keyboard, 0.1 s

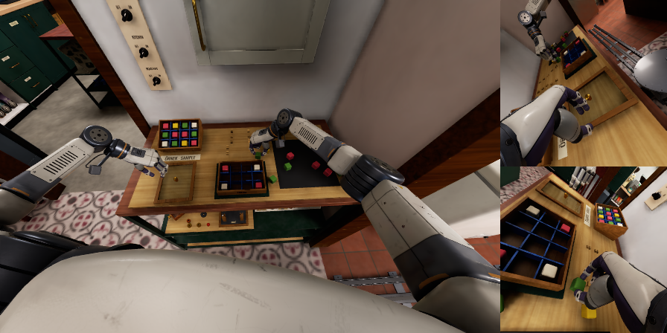R 37 590 497, 0 100 0, -98 0 22, 12, tips 15 28 124, 15 65 125, 7 44 71, -10 41 62, -21 39 57. L -379 573 373, 0 100 0, -99 0 -12, 25, tips 14 -27 124, 24 -67 125, 7 -67 126, -10 -40 66, -21 -39 60. Base. Camera 643, 0 81 58, 100 0 0

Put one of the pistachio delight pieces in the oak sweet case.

R> a4 r13 s5 q1 x12
